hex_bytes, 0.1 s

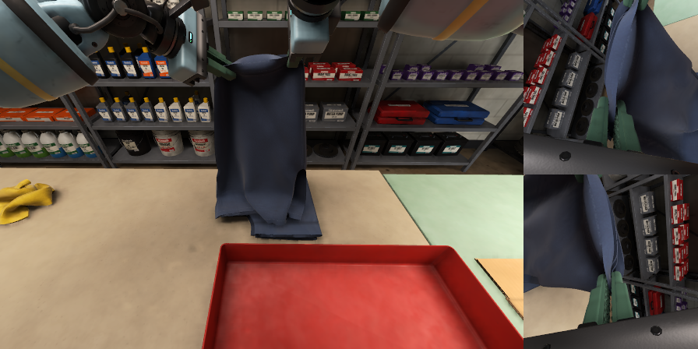R 61 81 445, -4 69 72, -3 -72 69, 5. L -70 110 474, 62 53 58, 2 73 -69, 8. Base. Head 0 40. Camera 1350, 0 64 77, 100 0 0

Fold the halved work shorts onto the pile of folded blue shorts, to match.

800800800800800800FFF800800800800800800F4A800800800800800
